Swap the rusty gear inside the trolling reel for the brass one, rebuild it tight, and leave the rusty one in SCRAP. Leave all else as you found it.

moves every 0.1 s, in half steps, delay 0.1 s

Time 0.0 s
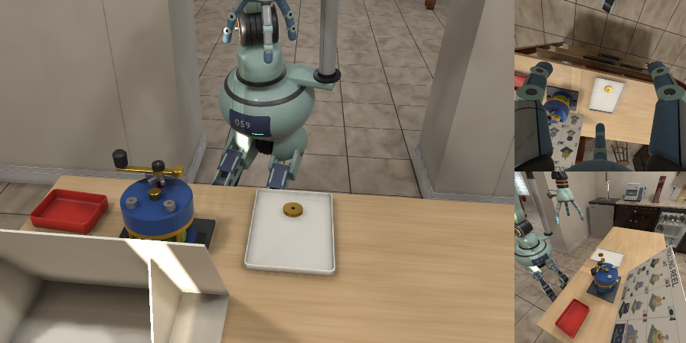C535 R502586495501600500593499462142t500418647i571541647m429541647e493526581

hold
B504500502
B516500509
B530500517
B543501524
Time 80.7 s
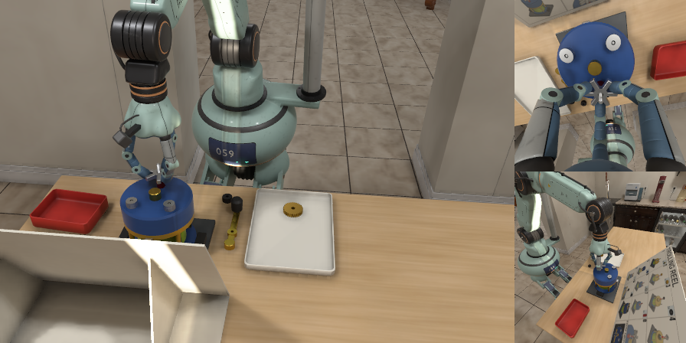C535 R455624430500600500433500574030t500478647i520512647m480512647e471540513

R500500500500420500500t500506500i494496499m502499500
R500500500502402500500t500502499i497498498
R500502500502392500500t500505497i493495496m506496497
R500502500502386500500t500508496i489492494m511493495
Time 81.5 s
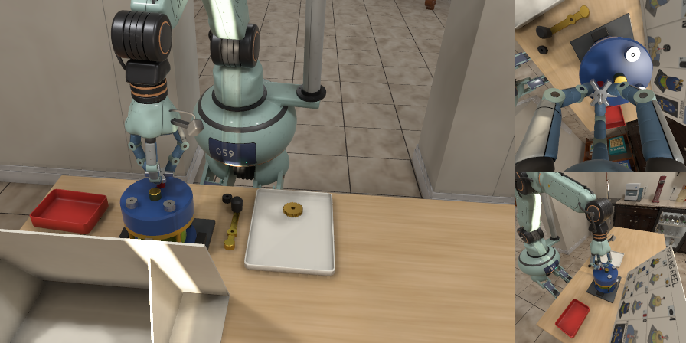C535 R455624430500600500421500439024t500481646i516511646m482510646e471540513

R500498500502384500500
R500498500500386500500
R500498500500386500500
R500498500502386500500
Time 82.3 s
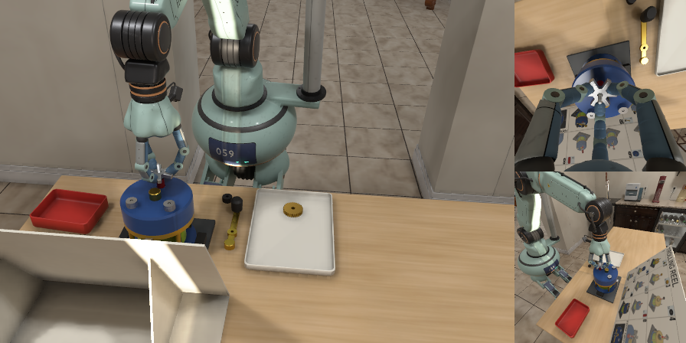C535 R455624430500600500573500432023t500480646i517510646m482510646e471540513

R500498498502386502500
R500498500500384500500
R500498500500384500500
R500498500502388500500
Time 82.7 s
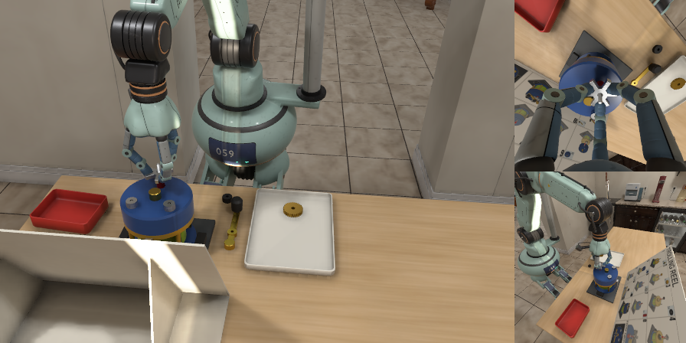C535 R455624430500600500600500501023t500480646i517510646m483510646e471540513

R502496500502386500500
R502496500500384500500
R500498500500394500500
R500500500500434500500
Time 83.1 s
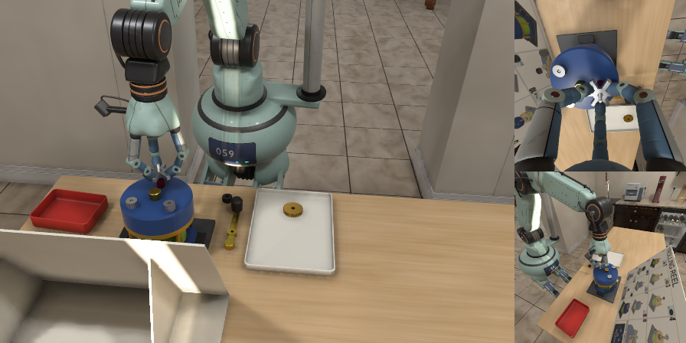C535 R455623430500600500557500582023t500480646i517510646m483510646e471540513

R500500500500476500500
hold
hold
R500480500
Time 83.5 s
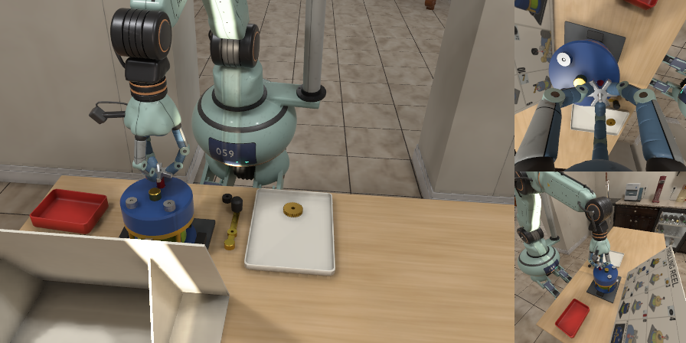C535 R455623430500600500539500592023t500481646i517510646m483510646e471540513

R500458500
R500444500
R504438499500502500500
R524448497500510500500
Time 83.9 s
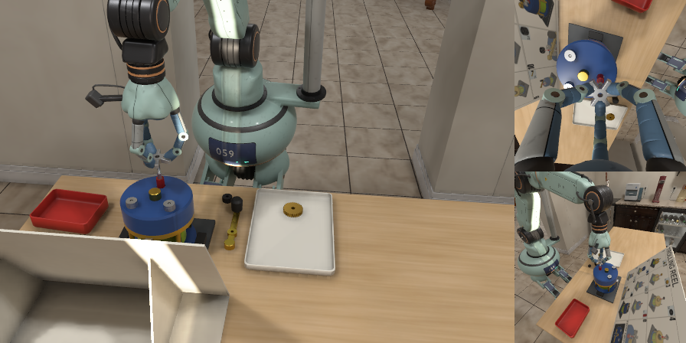C535 R455615430500600500540501592023t500481646i517510646m483510646e472539515

R550464493500518500500
R583482487500524500500
R611496483500530500500
R623508482500534500500
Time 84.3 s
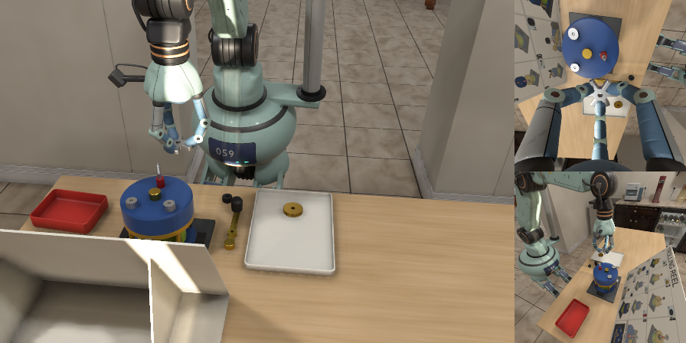C535 R469607428500600499553501585023t500481646i517510646m483510646e475538515

R621516483500534500500
R619526481500534498500
R617538482500534498500
R609552483500532498500i488493495m511493495
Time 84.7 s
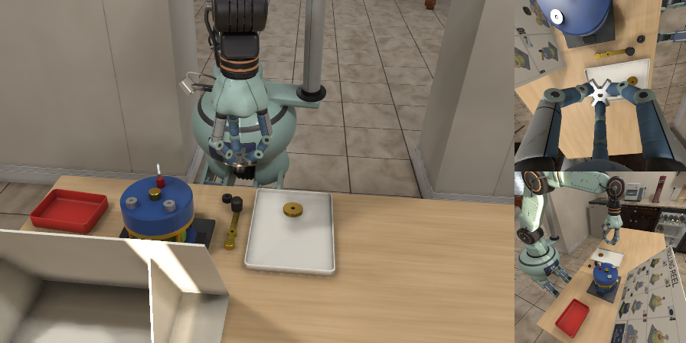C535 R496611424499600500573501568023t500481646i517510646m483510646e484541511

R600566488500532498500
R588584488500534498500
R573596489498534498500
R555608491498534498500
